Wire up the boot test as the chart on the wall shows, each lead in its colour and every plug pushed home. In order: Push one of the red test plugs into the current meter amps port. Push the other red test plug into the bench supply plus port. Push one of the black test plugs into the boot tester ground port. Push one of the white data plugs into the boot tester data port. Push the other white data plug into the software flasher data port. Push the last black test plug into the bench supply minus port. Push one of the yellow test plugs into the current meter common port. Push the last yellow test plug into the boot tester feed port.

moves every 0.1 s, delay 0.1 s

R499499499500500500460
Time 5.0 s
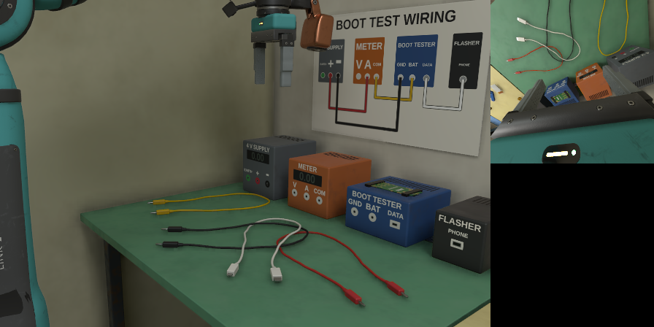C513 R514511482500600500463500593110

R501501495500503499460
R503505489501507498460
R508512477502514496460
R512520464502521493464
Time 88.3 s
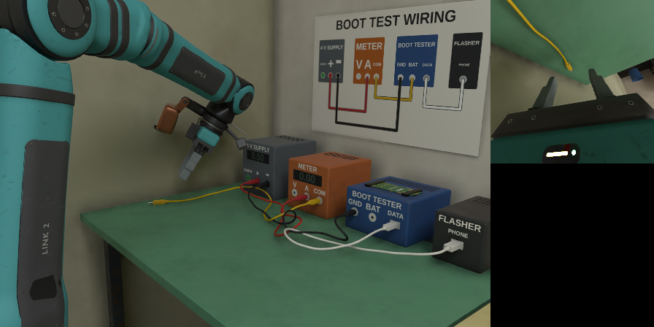C513 R461568521447584489520500402061

R486514496500484501500
R493509496500492500500
hold
R499500499500499500500
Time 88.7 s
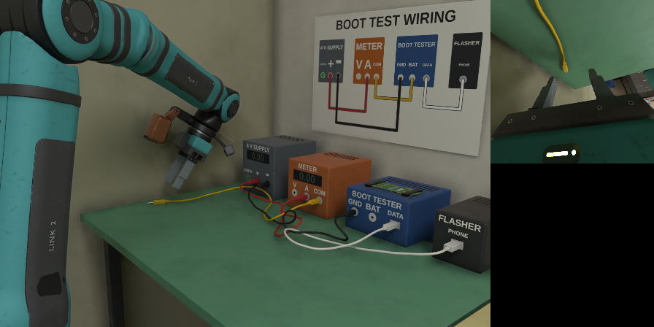C513 R455573520450584477542500409061

hold
hold
hold
R495507496501501499500
R490515494501502498500
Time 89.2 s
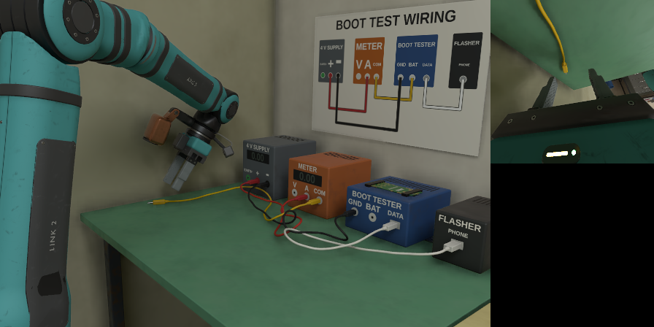C513 R455573520451584476543500410061

R487520492
R487520493501502499500
R489518494
R490515495
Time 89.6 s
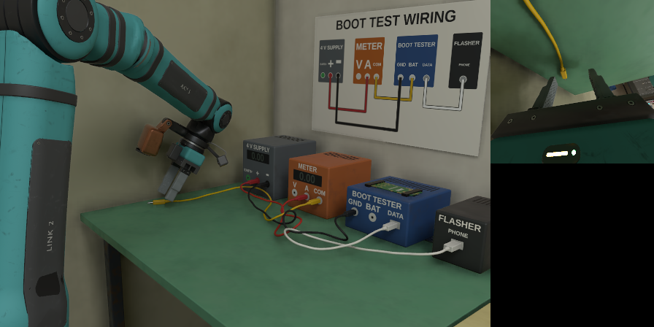C513 R451580518452585478541500409061

R493509496
hold
hold
hold
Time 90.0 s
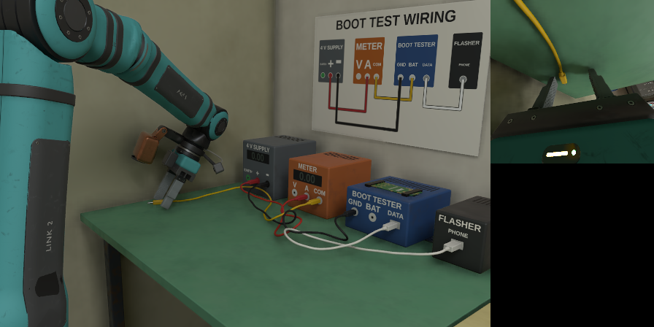C513 R449584518451585479540500409061

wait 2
R500499499500500500460
R500499499500500500460
R500499499500500500460
R500498499500500500470
hold
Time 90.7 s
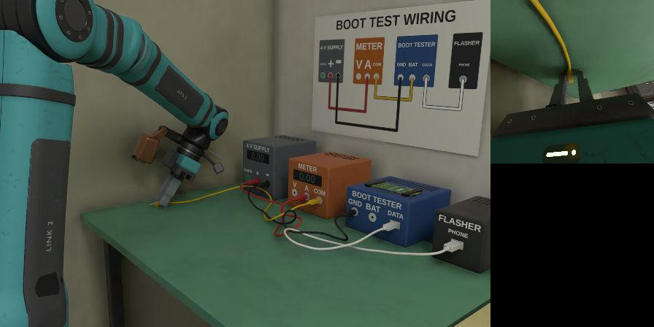C513 R449584518451585479540500409012

hold
R500494497500502500500
R503484494500505500500
R509472487500513500500
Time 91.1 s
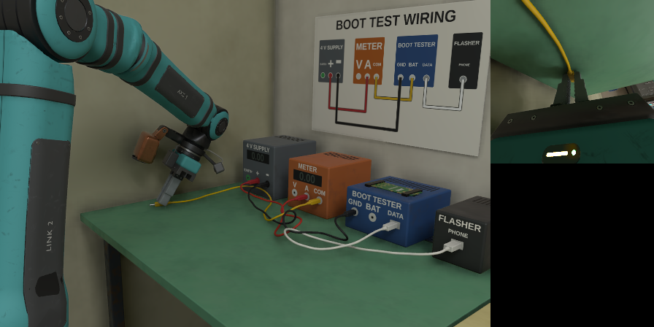C513 R449583518451585479540500408009

R517460478500522499500
R527457467501533499500
R536461457501541500500
R544470451501547500500
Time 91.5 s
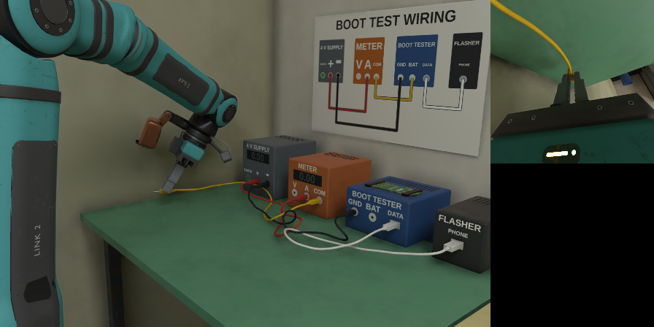C513 R454572511448585490518500402009

R548478448500550500500
R552485449499551500500
R555489451499552500500
R560493454500552499500
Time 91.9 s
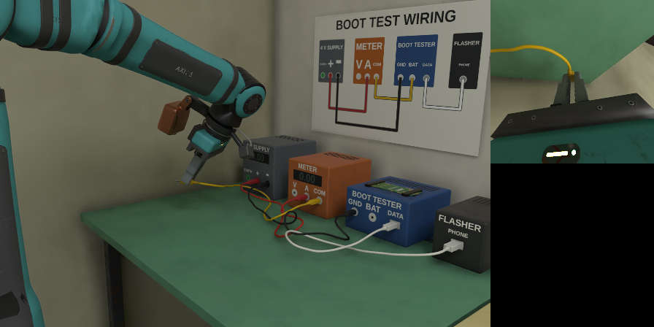C513 R470563494450584521462500408009

R564496457500552499500
R568499461500551498500
R572502464499551499500
R575504467499552499500
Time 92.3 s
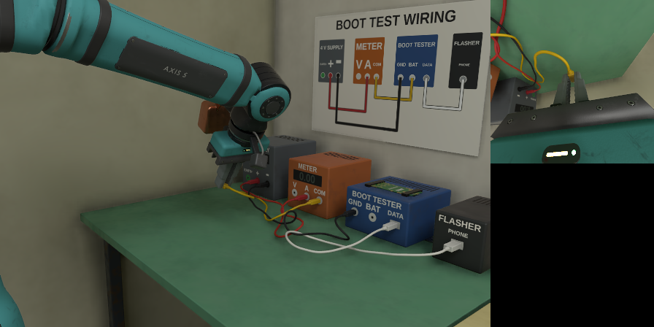C513 R491562479471584546415499447009

R577505468499552499500
R577506469500551498500
R575507470499549498500
R569508473499546498500
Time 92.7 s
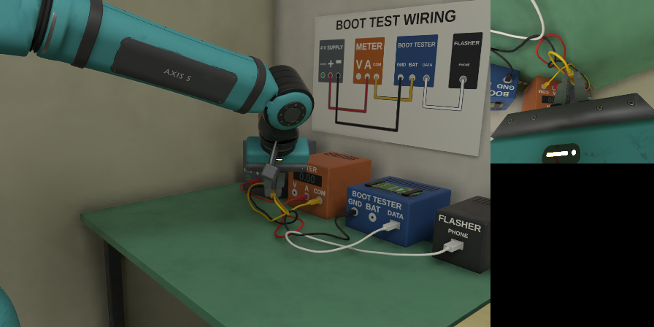C513 R517563468501584554400498506009

R562508478499541498500
R553509485500535498500
R545511491500529499500
R538514498499525499500
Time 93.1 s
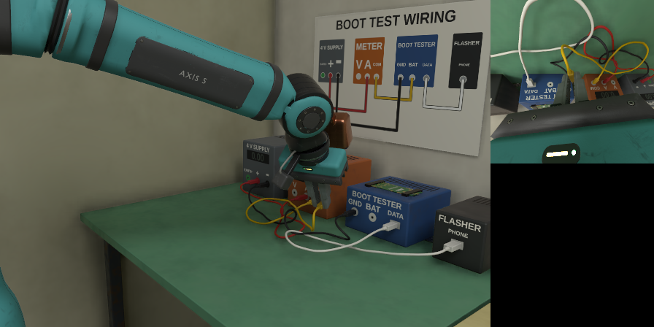C513 R539566460528584546416499553009

R533517505499522499500
R527518510499518499500
R521516511500513499500
R513510508500508499500
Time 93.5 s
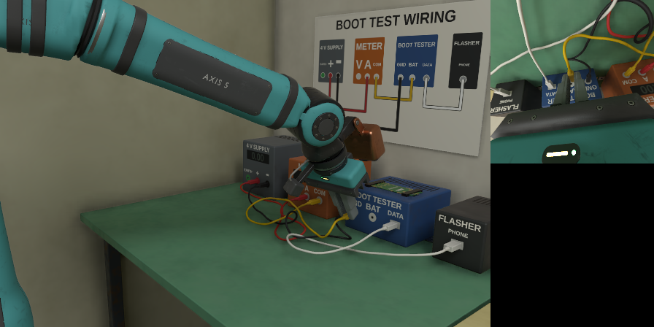C513 R552572460539585536434499575009

R506505504
hold
hold
hold
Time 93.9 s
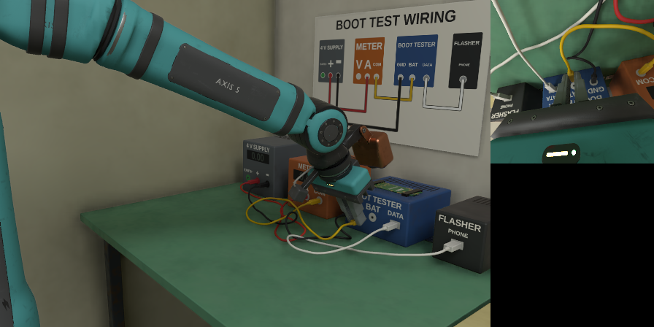C513 R555575462543584533439500579009

hold
R501498500
R503498501
R505499501
R506499502500500499500
R506499502
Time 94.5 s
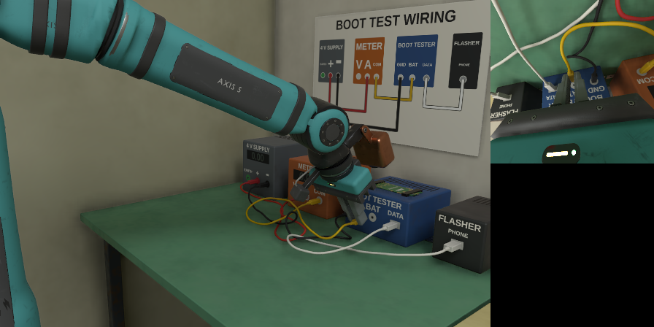C513 R556575462542584533439500579009

R505499503
R505499504
R505499504
R505499504
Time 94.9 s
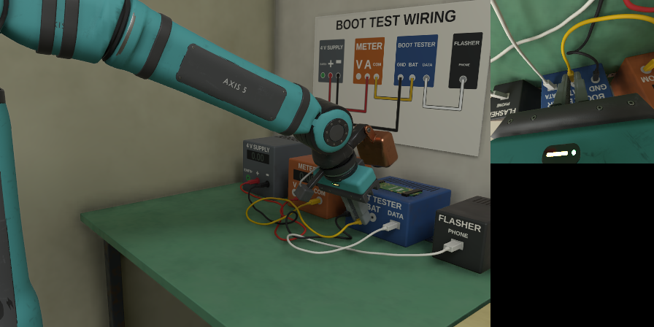C513 R558575463543584533439500579009

R504499504
R504499504
R504499504
R505499505
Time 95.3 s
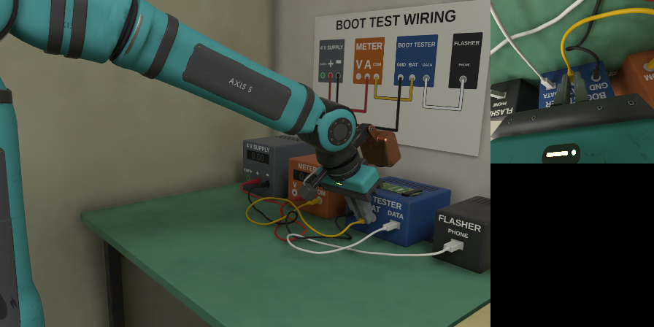C513 R560575464543584533439500579009

R505499505
R506499505
R505499505
R506499506501500499500
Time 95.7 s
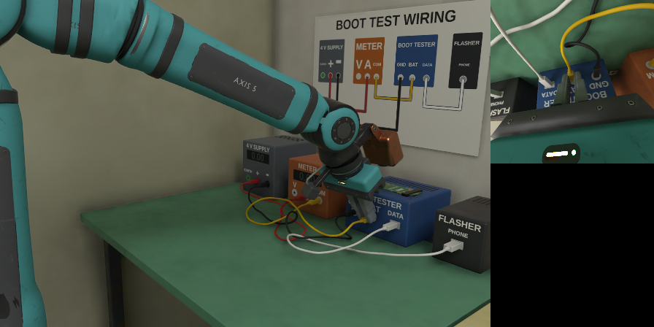C513 R561575465543585532439500579009

R508499507
R509499508
R500499500501500499500
hold
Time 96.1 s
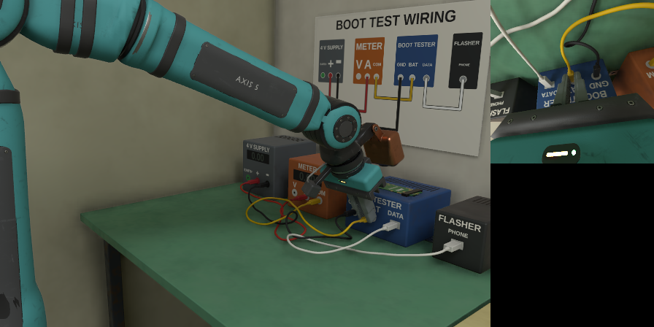C513 R561575465541585531439500580009

hold
R500499501
hold
hold
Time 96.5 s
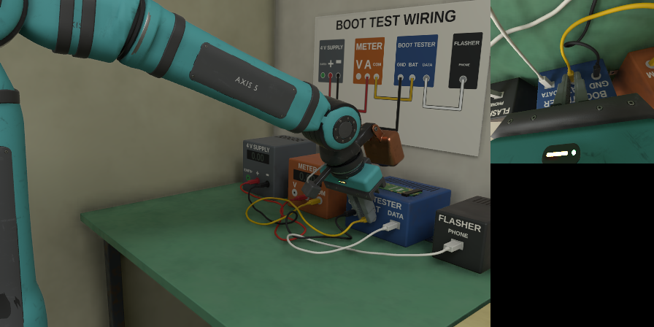C513 R561575465542585532440500580009

R502499503501500498500
R503499504
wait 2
R502499502
R500499501501500498513
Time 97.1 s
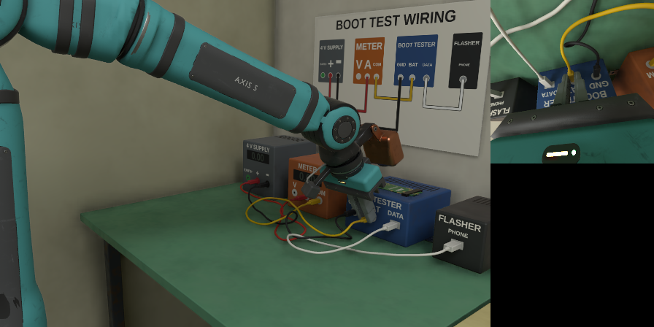C513 R561575465542585532440500580009

hold
hold
hold
R497496498
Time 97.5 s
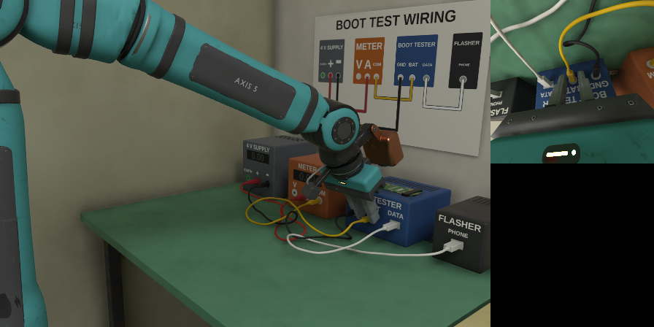C513 R562575466543584532440500580022

R492487494
R486476489500500500538
R476461481
R468451475
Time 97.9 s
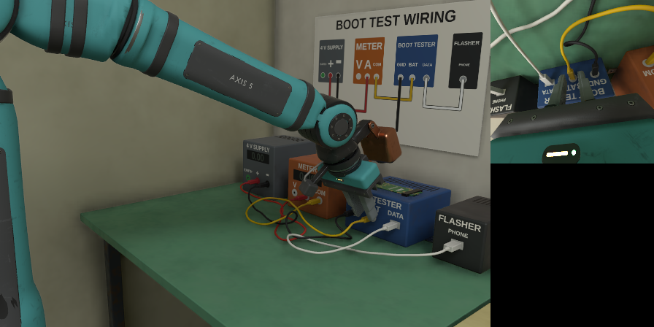C513 R560572465543584533440500580026

R461446470
R460447469
R463454471
R468461476
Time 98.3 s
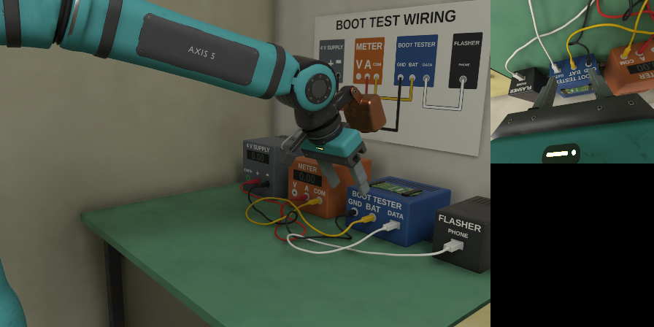C513 R548555455544584533440500580060

R476471482
R483479487
R490488492
hold
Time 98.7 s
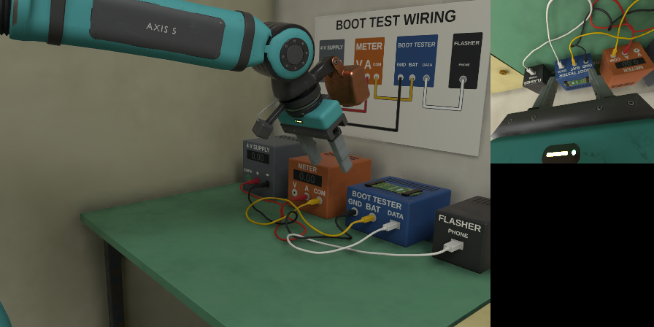C513 R538544448544584533440500580060

hold
hold
hold
hold
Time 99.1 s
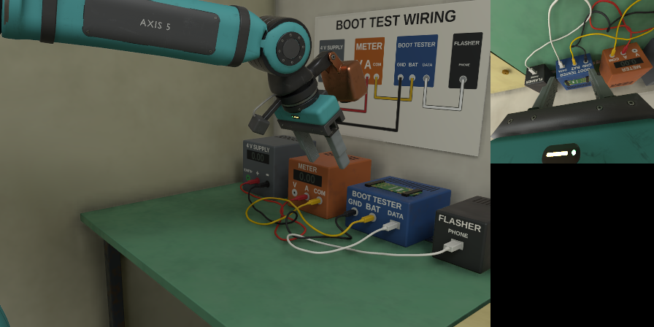C513 R537542447543584532440500580060

hold
hold
hold
hold
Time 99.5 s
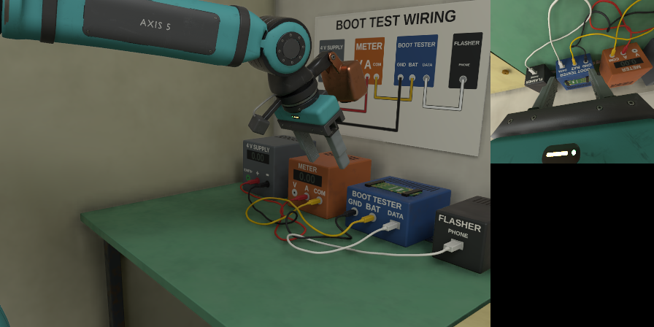C513 R537542448543584532440500580060

hold
hold
hold
hold
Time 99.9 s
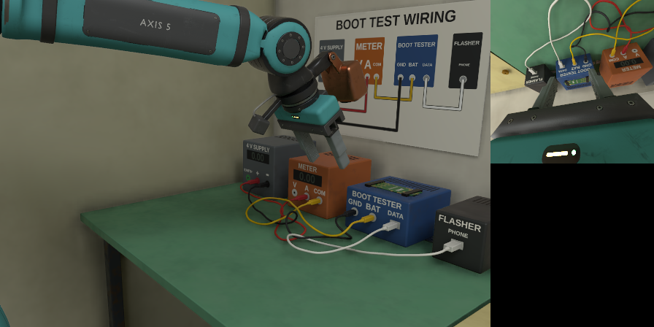C513 R537542448543584532440500580060

done
